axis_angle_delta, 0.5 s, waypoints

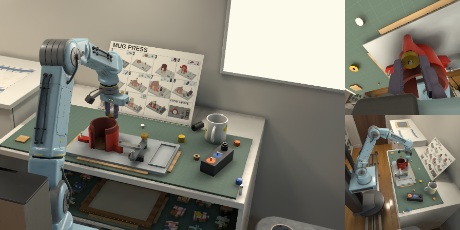R 571 23 977, 0 0 -100, -21 -98 0, 25. Base. Camera -823 -572 1762, 86 22 -46, 27 -96 5

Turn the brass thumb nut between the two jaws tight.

position: 0.7 -0.3 0.0; rotation: 0.00 -0.01 -1.00 34.4; gripper: 2.1
base: 0.0 0.0 0.0
